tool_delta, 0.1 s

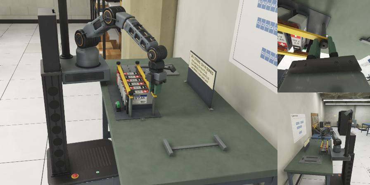R 102 592 1299, 0 100 0, 66 0 -75, 25. Base. Camera 739, 2 42 91, 100 -4 0

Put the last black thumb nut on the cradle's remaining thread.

R500500501500500510475 B500500500
